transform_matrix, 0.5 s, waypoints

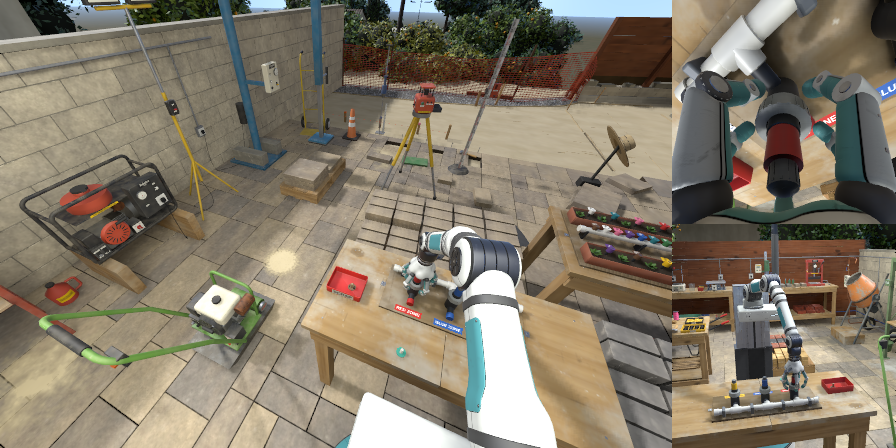R 696 134 78, 0 0 -100, -100 3 0, 72, tips 0 -44 146, 42 -14 147, 26 36 146, -26 36 146, -42 -14 146. Base. Camera 20 220 981, 67 28 -69, 39 -92 0
matrix: -0.029 -1.000 0.000 0.696 -1.000 0.029 -0.005 0.134 0.005 0.000 -1.000 0.078; gripper: 0.072; thumb: 0.000 -0.044 0.146; index: 0.042 -0.014 0.147; middle: 0.026 0.036 0.146; ring: -0.026 0.036 0.146; little: -0.042 -0.014 0.146
base: 0.000 0.000 0.000

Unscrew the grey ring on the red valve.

matrix: -0.661 -0.750 0.003 0.697 -0.750 0.661 -0.004 0.135 0.001 -0.004 -1.000 0.079; middle: 0.025 0.036 0.146; ring: -0.026 0.035 0.146; little: -0.042 -0.013 0.146
